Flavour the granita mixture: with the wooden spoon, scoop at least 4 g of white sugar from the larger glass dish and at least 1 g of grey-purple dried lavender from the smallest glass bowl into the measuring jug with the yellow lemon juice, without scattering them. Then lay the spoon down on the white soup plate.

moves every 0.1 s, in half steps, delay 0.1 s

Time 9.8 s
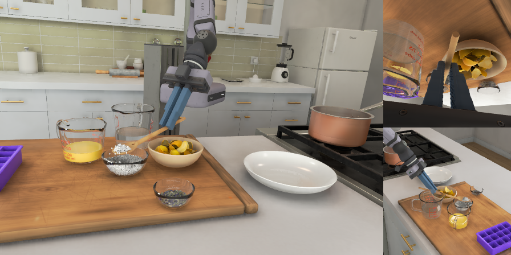C516 R485551434465576445585500447010e507445529

R502484498485504509500
R501480496485510509500
R501480494487516508500
R499486492491520508500
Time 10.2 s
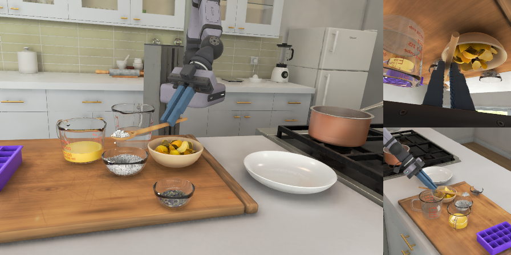C516 R486547433458567439582500443010e509445529

R497488492495522505500
R497488492496524503500
R494488491498526500500
R494490491500526500500
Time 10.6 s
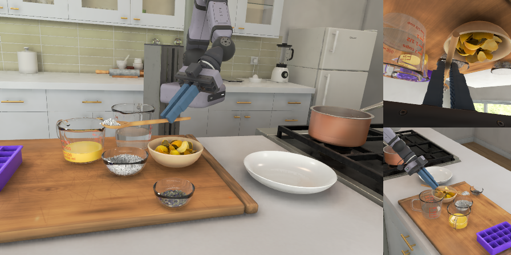C516 R485544432446563445571500430010e512447525

R492494489500526500500
R488496490500526502500
R486498488500526502500
R486498488498526500500
